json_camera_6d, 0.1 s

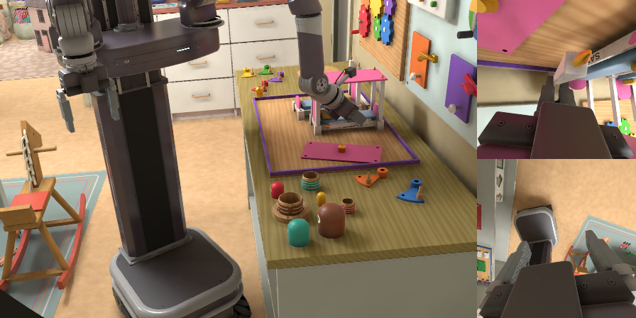R -332 -90 1147, 7 89 45, -84 30 -46, 94. L 362 -123 1501, 71 38 60, -35 -55 76, 11. Base. Camera 667, -7 -89 -45
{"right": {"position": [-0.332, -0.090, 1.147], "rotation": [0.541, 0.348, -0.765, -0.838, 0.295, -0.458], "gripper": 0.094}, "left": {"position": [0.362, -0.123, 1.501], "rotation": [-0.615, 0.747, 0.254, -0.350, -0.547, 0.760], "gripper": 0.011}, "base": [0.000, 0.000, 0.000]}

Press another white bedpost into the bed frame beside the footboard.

{"right": {"position": [-0.332, -0.090, 1.147], "rotation": [0.541, 0.347, -0.766, -0.838, 0.295, -0.458], "gripper": 0.094}, "left": {"position": [0.337, -0.128, 1.483], "rotation": [-0.745, 0.551, 0.376, -0.170, -0.702, 0.692], "gripper": 0.000}, "base": [0.000, 0.000, 0.000]}
